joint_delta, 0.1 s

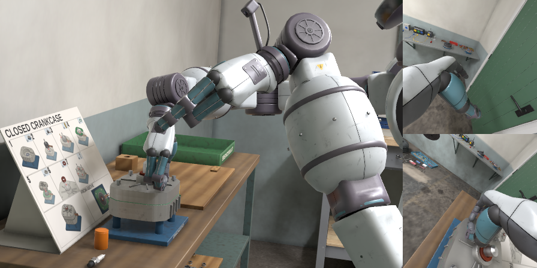R joints 107 25 -81 95 97 -62 -26, 678 132 984, 0 0 -100, -4 100 0, 0, tips 24 45 134, 27 71 136, 9 54 93. L joints 37 55 33 139 25 -115 108, 532 590 1231, 79 5 -61, 9 -100 4, 68, tips 21 2 153, 21 -118 155, 9 -54 93. Torso joints 439. Base. Camera 271 1553 1380, 21 -96 -17, -97 -23 7

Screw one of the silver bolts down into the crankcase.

R522526461569359563778500t502511493i503487493m500499496 L498499500500499501500499t500499500i500500500m500500500 B500500500
